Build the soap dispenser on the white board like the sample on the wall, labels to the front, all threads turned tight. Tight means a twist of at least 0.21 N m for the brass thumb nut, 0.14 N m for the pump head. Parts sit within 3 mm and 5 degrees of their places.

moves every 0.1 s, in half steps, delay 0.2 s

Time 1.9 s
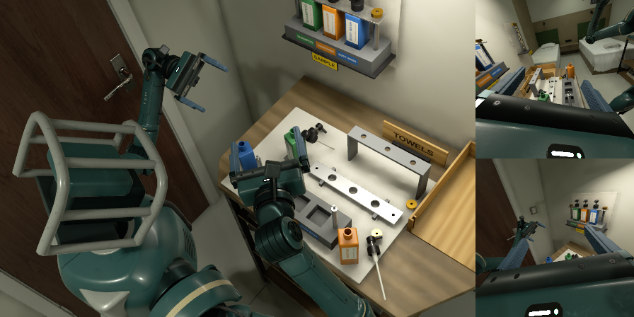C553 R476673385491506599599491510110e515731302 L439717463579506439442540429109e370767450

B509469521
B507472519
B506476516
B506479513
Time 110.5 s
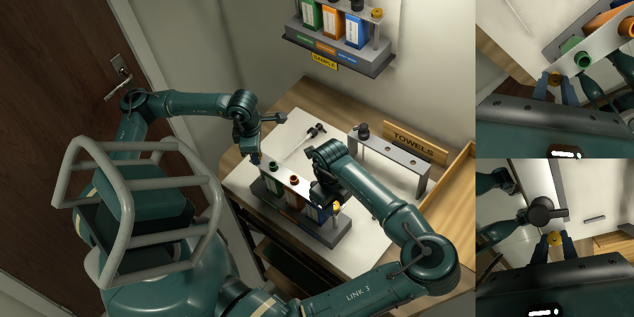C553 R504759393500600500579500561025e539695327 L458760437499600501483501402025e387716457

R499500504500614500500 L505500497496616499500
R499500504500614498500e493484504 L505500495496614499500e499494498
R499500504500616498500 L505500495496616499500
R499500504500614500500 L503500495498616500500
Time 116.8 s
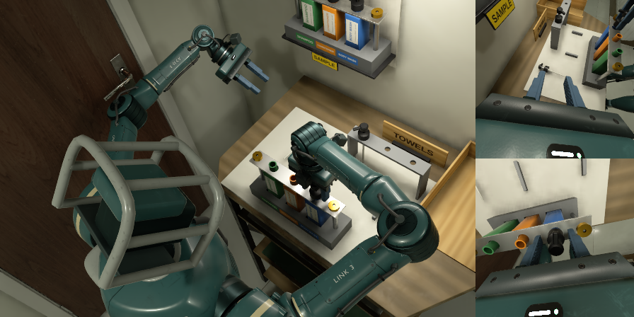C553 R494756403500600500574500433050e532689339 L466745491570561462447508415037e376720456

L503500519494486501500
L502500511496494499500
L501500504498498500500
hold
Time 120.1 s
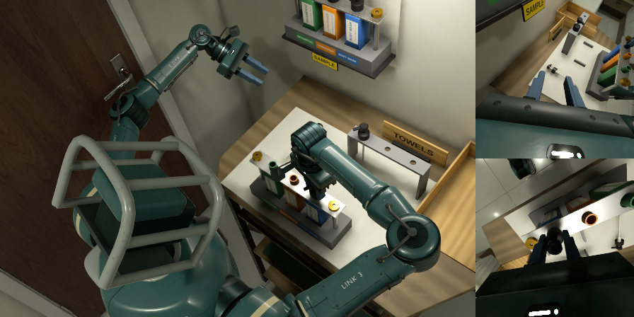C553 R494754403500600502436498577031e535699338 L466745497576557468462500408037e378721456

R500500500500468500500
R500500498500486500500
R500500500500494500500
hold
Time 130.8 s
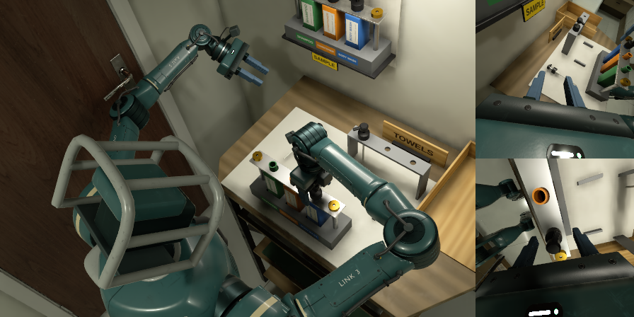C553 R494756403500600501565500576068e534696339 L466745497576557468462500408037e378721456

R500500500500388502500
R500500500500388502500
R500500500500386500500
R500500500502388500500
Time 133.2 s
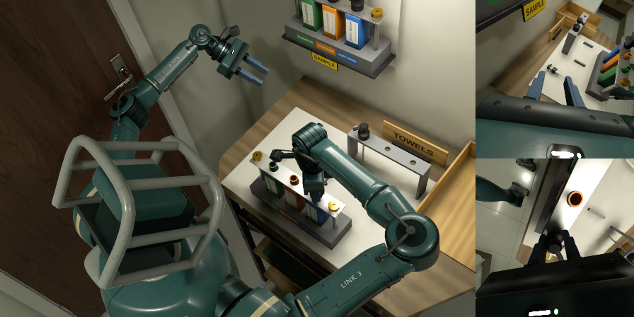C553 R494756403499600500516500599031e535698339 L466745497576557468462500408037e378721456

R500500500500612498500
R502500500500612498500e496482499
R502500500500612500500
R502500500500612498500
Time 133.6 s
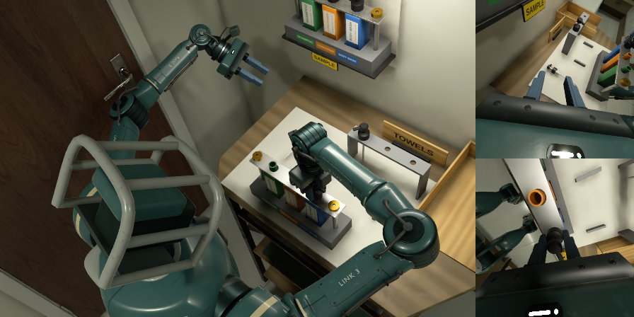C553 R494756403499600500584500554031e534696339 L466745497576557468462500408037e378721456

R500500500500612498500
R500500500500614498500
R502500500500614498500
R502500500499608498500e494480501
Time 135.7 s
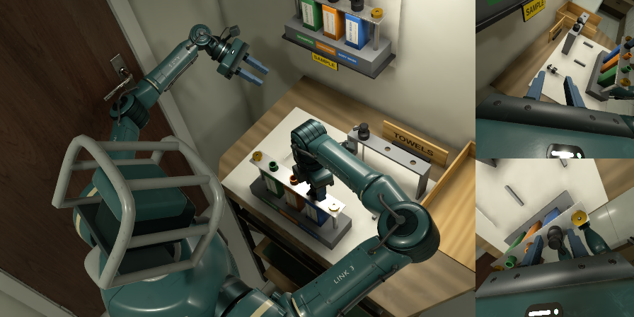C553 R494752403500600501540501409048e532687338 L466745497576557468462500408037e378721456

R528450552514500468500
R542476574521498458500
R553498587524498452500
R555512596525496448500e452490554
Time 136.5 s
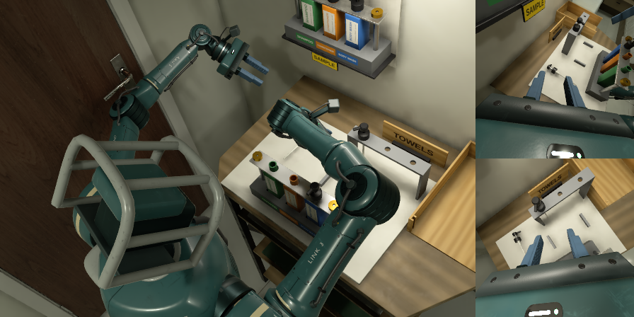C553 R510742432552581526543502410048e517677352 L466745497576557468462500408037e378721456

R545534550516496469500
R535532533511498480500
R522528518
R513520507501500496500
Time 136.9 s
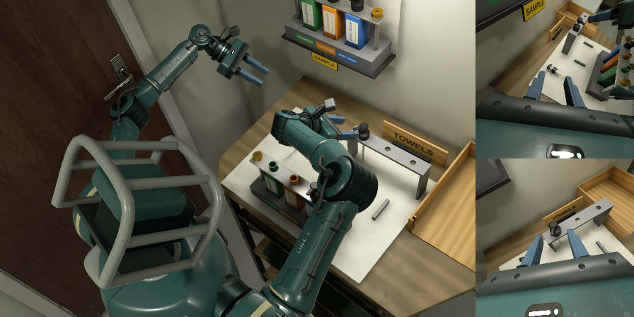C553 R521748445571560537545502411048e510683361 L466745497576557468462500408037e378721456

R507512504
hold
hold
hold
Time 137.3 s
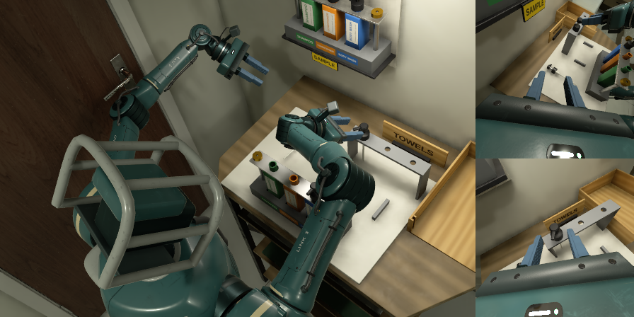C553 R523751447573557538545501411048e509687363 L466745497576557468462500408037e378721456

R506508501500498500500
R511518505
R520530509500496500500
R526540512500494500500
R528542513
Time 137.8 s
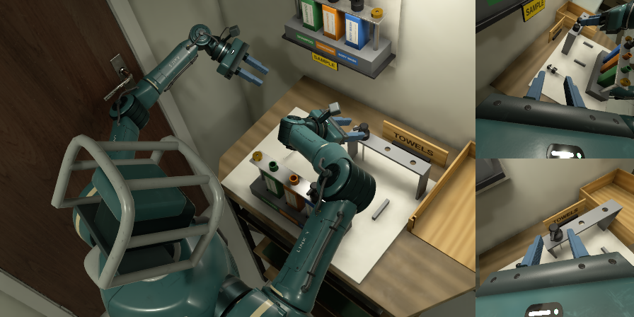C553 R524753447573557538546501411048e510688364 L466745497576557468462500408037e378721456

R524540512500498500489e512544503
R516528510e510536502
R511516505
hold
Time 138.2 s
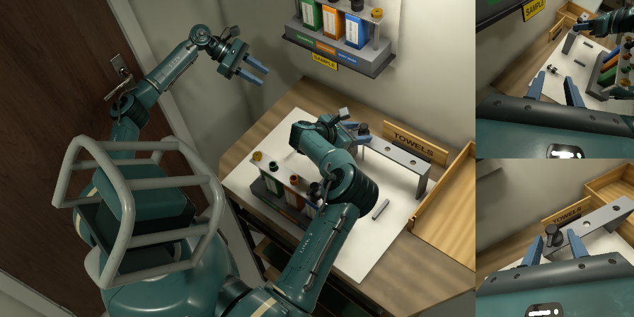C553 R530762450571557540548501412046e512696364 L466745497576557468462500408037e378721456

hold
hold
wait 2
R500504500500500500487
hold
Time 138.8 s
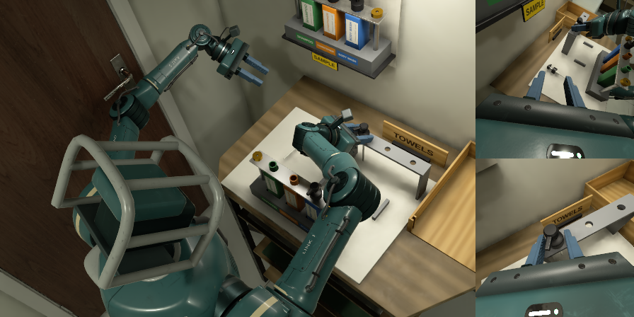C553 R531763451571557540548502412037e512698365 L466745497576557468462500408037e378721456

hold
hold
R498498500
R498492500
R500472500500502502490
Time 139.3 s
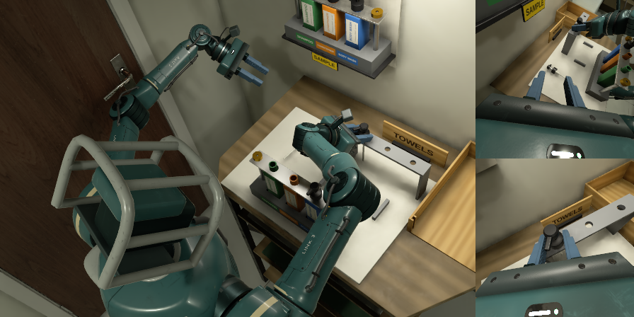C553 R531763451572557541548502412031e512698365 L466745497576557468462500408037e378721456

R502448500
R500426500
R500412500
R500402500
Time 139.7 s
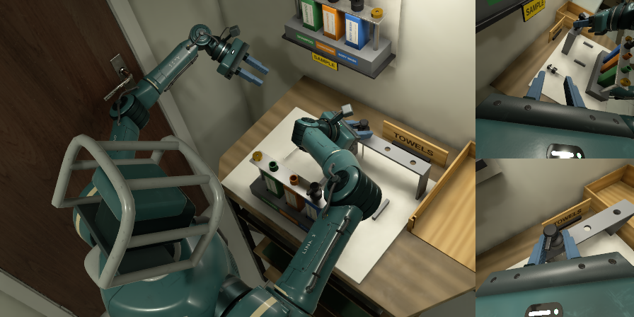C553 R531758451571558540548502412031e513695364 L466745497576557468462500408037e378721456

R500400498
R499398498500498500500
R493398496500496500500e494446476
R479410487500488500500
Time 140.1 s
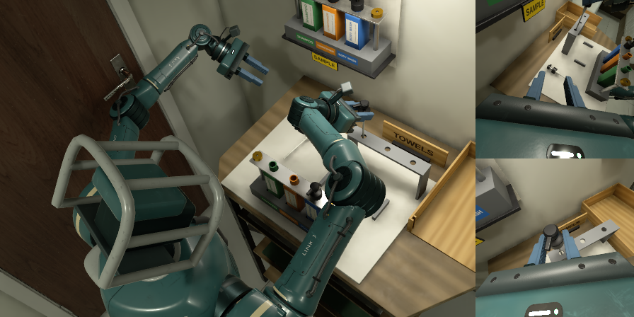C553 R531737450571558540548502412031e513684359 L466745497576557468462500408037e378721456

R457428473500478500500
R436448458500472500500
R421468446500470500500
R414482440500472500500
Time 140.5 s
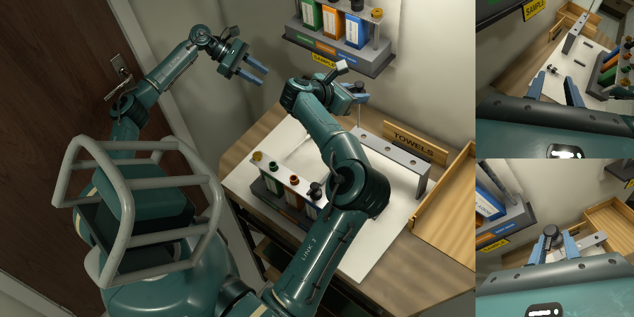C553 R526718447567557547556502417031e514673352 L466745497576557468462500408037e378721456

R410488439500472500500e508466450
R408490438500472500500e505470454
R408492438500470502500e506476458
R412498439500470502500e507482463
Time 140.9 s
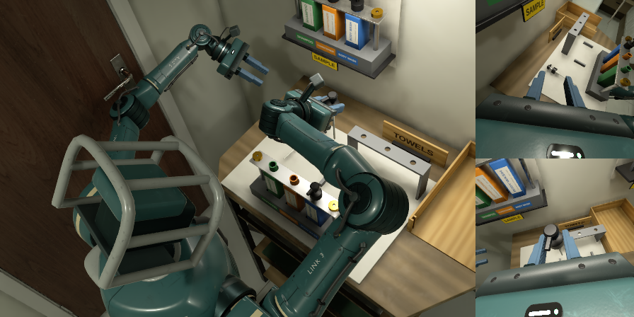C553 R508712434556557560573501431031e518665340 L466745497576557468462500408037e378721456

R415506442500468500500e508488469
R426520451500470500500e509498480
R445530466500474502500e513506489
R467534482500482502500
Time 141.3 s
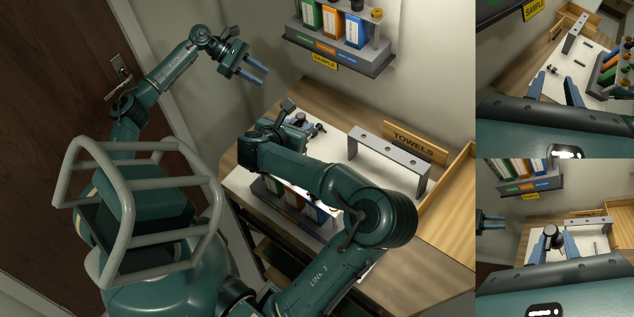C553 R489712421541556572586501449031e519661332 L466745497576557468462500408037e378721456

R485530492500490500500
R495522497
R500512500
R502506500
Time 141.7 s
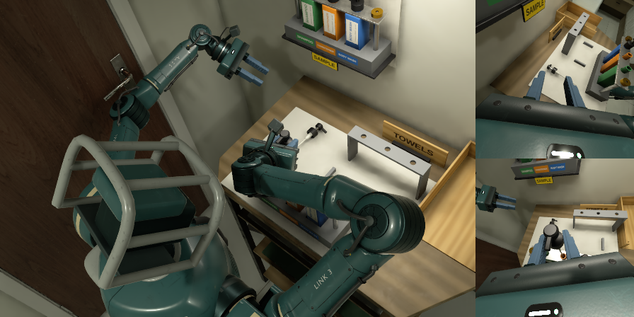C553 R481718416531556577593502462031e521662331 L466745497576557468462500408037e378721456

hold
hold
hold
R500502500
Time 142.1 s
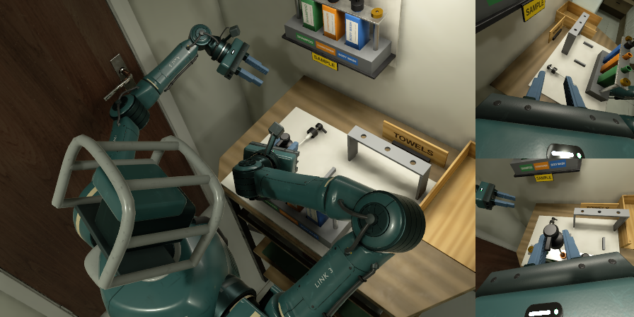C553 R481720416530556577593501462031e521663332 L466745497576557468462500408037e378721456

R500508500500502500500
R501518502
R501530502500504500500
R502546500e498516526
R500562500e498522533
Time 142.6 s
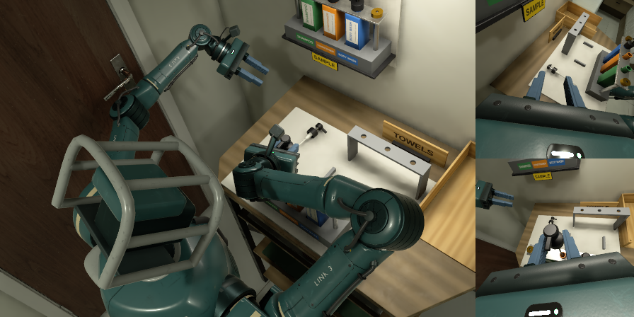C553 R481722416531556577592502461031e521664333 L466745497576557468462500408037e378721456

R500572500e501534537
R500578500e502542542
R500574500e501542539
R500566500
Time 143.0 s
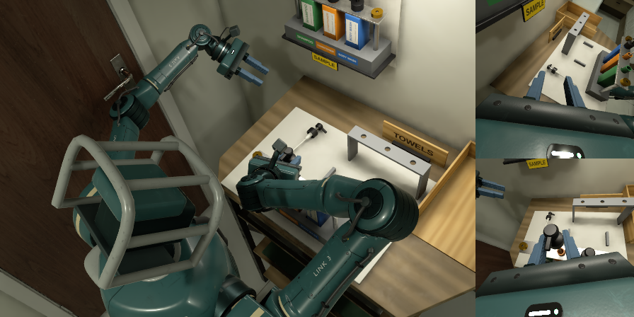C553 R481736416532556576592502460031e521669340 L466745497576557468462500408037e378721456

R500550500
R500536498
R500522498
R500512500
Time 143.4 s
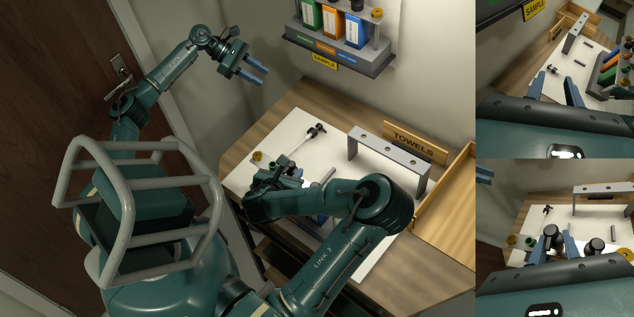C553 R481749416532556576592502460031e522678347 L466745497576557468462500408037e378721456

R500506502
hold
hold
hold
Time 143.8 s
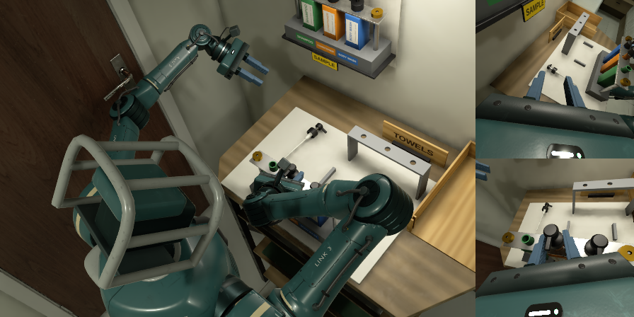C553 R481751416532556576592502460031e522681349 L466745497576557468462500408037e378721456

R500502500500498498500
R498506501502498499500
R498510501
R500510500
R502508500e497500503
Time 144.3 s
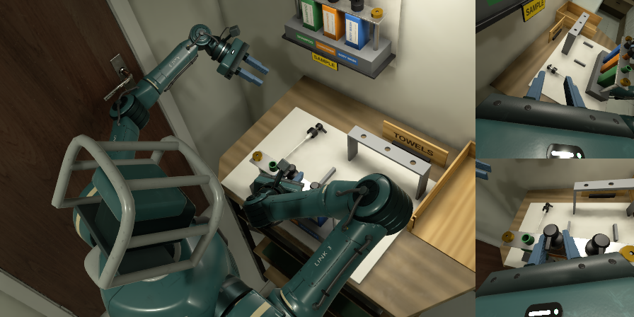C553 R481752416532555577592502461031e522681349 L466745497576557468462500408037e378721456

R500508498
hold
hold
hold
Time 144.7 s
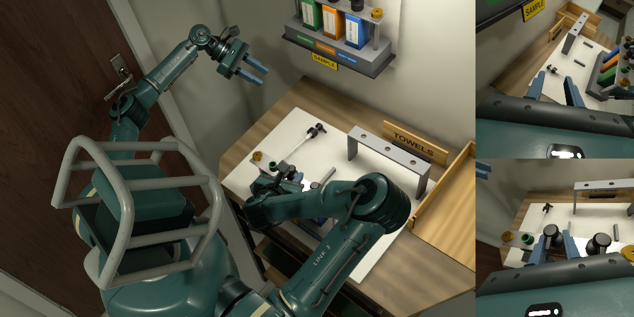C553 R481753417532555578592502461031e522681350 L466745497576557468462500408037e378721456

R502506500
R504502501
R501502502
hold
R498502501
R496502499
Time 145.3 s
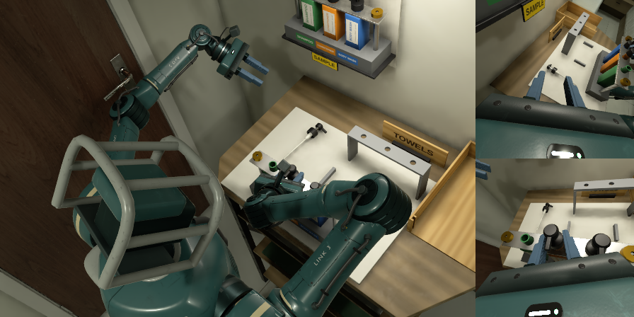C553 R481753417532555577592502461031e522681350 L466745497576557468462500408037e378721456

R497502497
R499502496
R501502496
R503502497
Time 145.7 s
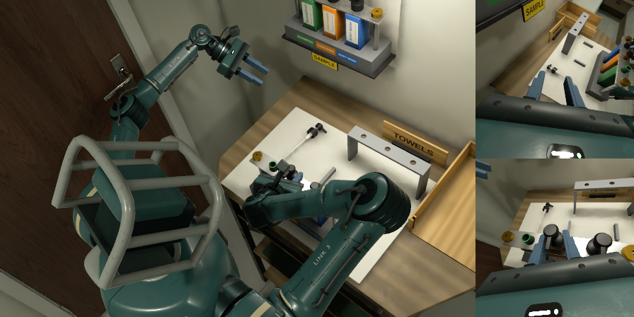C553 R481753417532555577592502461031e521681350 L466745497576557468462500408037e378721456

R504502499
R506502501
R505502503
R503502505
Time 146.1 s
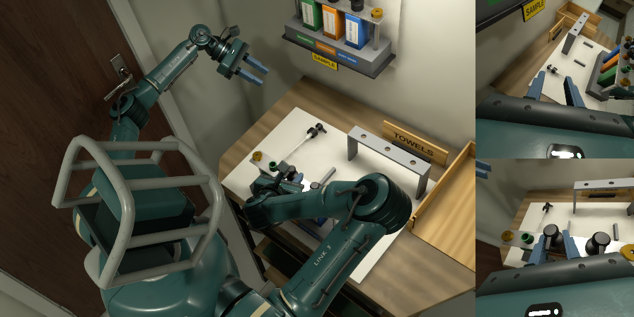C553 R481753416532555577592502461031e522681349 L466745497576557468462500408037e378721456

R499502504
R496502499
hold
R498504500
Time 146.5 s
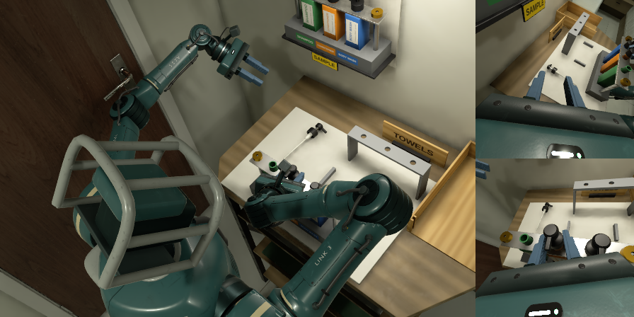C553 R482753417532555577592502461031e522682349 L466745497576557468462500408037e378721456

hold
hold
hold
R500502500
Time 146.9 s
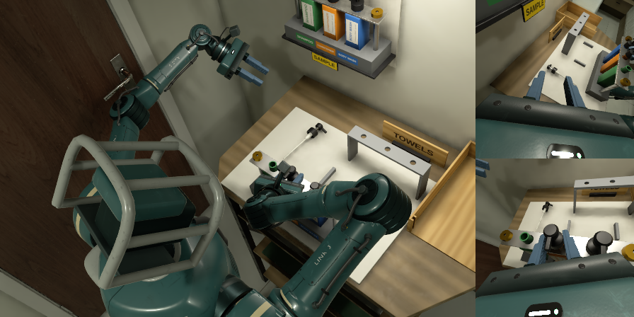C553 R481754417532555577592502461031e522682350 L466745497576557468462500408037e378721456

R500506500
R500506500
R500504500500500500511
hold
hold
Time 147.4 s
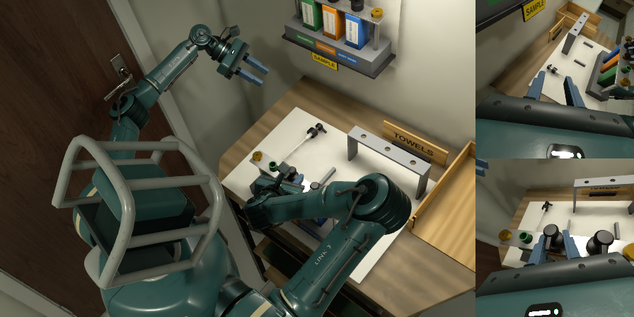C553 R481755417532555577592502461031e522683350 L466745497576557468462500408037e378721456

hold
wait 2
R496494493
R492486484499498498500e495482495
R486476472490490489500e486460488
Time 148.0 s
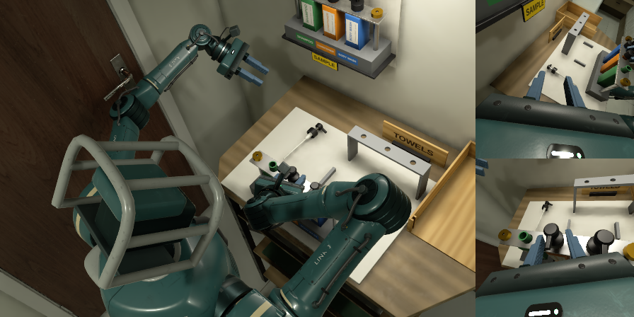C553 R481755417532555577592502461042e522683351 L466745497576557468462500408037e378721456

R481470467479478478508e480440481
R482468473465464465500e472424472
R484474482453452456500e463418466
R488480489450442453500e460424463
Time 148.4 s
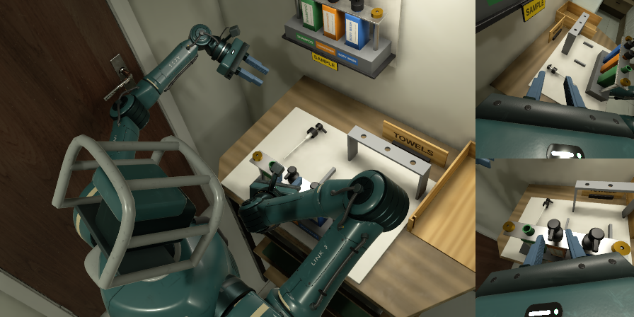C553 R478750411530559575595491469044e519675348 L466745497576557468462500408037e378721456

R492484492450438453500e463436466
R498488493451434455500e470452470
R499490498454432460500e479466474
R502492500457432467500
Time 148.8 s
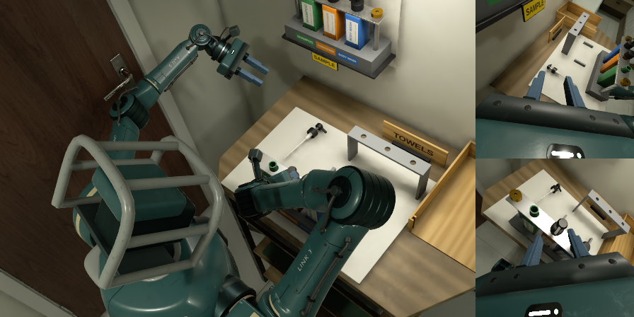C553 R476746408526573563588455516050e511659341 L466745497576557468462500408037e378721456

R504494501456430469500
R506496501458424469500
R506498501459422474500
R505500503460420478500
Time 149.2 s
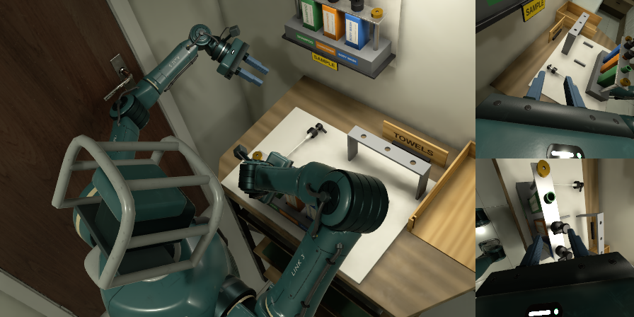C553 R476744408519586548552450569050e509655337 L466745497576557468462500408037e378721456

R507502506462418480500
R508506508465414485500
R507510512466412490500e522546528
R509516515467412492500e514548534
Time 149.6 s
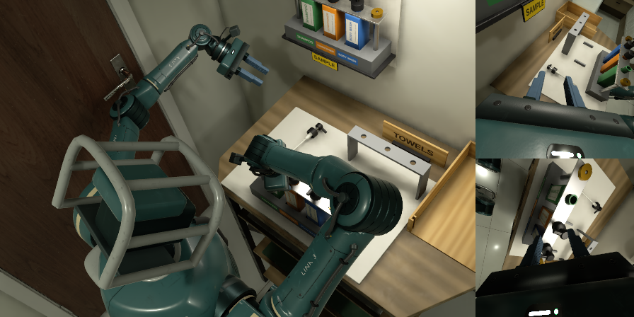C553 R477744409512595530494470595050e515662339 L466745497576557468462500408037e378721456

R510522517470412497500e511552538
R510532519475422500500
R510538517481436503500
R507540512487456503500
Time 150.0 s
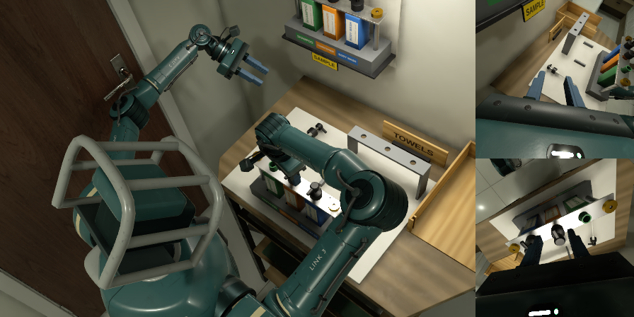C553 R479747412504599511435494576050e519673346 L466745497576557469462500408037e378721456

R504536507494474501500
R503524505498490500500
R501514502
R500508500500500500500
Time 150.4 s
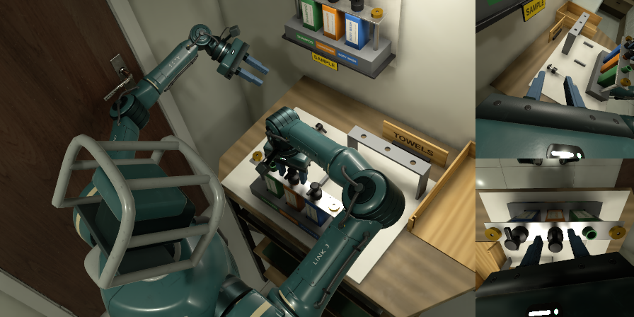C553 R481755415500600501413499549050e520682352 L466745497576557468462500408037e378721456

hold
hold
R500504500500500500486
R500506500498502500476
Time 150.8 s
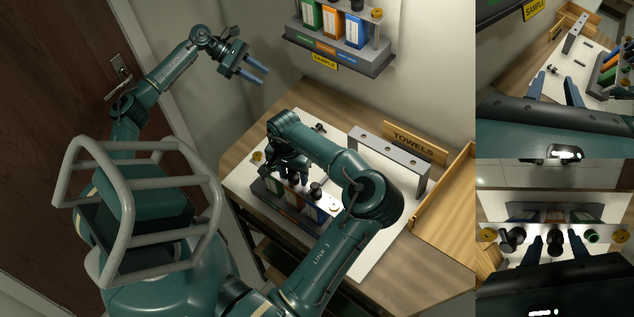C553 R481757415500600501412499548050e520683353 L466745497576557468462500408037e378721456

hold
hold
hold
R500500498500502500500
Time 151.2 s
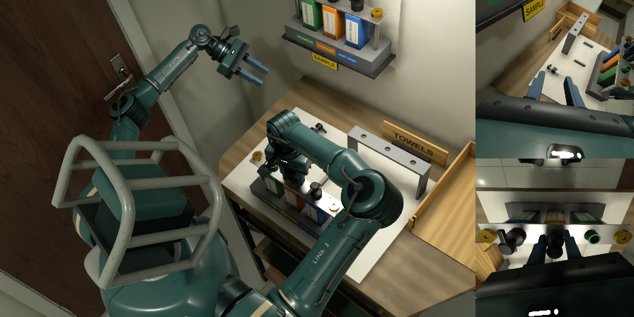C553 R481758415500600500413500549031e519683353 L466745497576557468462500408037e378721456

R500500500500518500492
R500500500500538500500
R500500500500570500500e490482500
R502500500500598498500
